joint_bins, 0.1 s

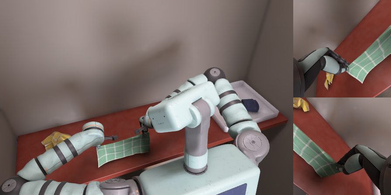R joints 116 36 -89 119 96 -101 144, 435 26 131, 0 0 -100, 100 0 0, 0, tips 12 29 104, 15 41 105, 3 40 104. L joints 56 83 -36 140 90 -99 102, 436 240 131, 0 0 -100, -100 0 0, 0, tips 14 -33 104, 22 -40 105, 4 -38 105. Torso joints 190. Base. Camera -274 274 947, 73 -27 -63, -35 -94 -1

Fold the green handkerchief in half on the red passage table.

122 127 128 120 121 132 119 0 128 128 128 128 128 128 128 128 128 127 121 125 119 121 130 122 0 128 128 128 128 128 128 128 128 128 128 128 128 128
